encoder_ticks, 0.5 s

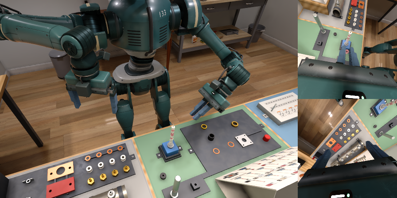R joints 130 59 -119 114 -70 89 -100, 399 -273 1142, 0 -1 -100, 50 86 -1, 110. L joints 40 36 -38 106 -95 79 -41, 445 72 1019, 2 -70 -71, -100 -3 -1, 12. Torso joints 473. Base. Camera 829 -256 1539, -69 25 -68, 34 94 0
3526,2722,698,3347,1247,3059,908,110,2501,2460,1617,3255,963,2947,1577,12,473,0,0,2048

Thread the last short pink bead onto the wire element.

3526,2722,698,3346,1248,3059,908,110,2555,2360,1553,3232,902,2941,1647,7,472,0,0,2048
